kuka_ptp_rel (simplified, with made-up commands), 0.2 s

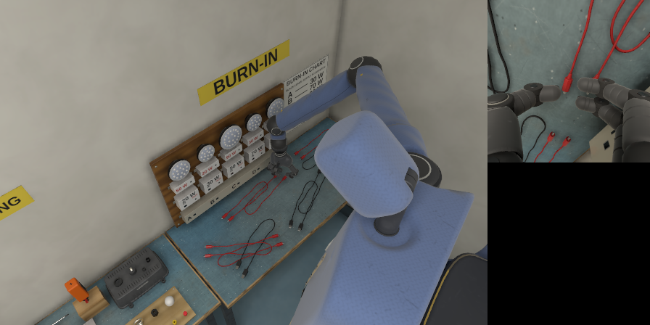R joints 85 59 -127 90 -54 -9 110, 667 -594 38, -1 -13 -99, 98 20 -4, 22, tips 0 -23 159, 15 21 160, -15 21 160. Torso joints 920. Base. Camera 8 395 1424, 47 -50 -73, -78 -61 -8

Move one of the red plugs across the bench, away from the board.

PTP_REL {A1 -3.13, A2 0.25, A3 3.04, A4 -0.31, A5 -0.35, A6 -1.31, A7 0.22}
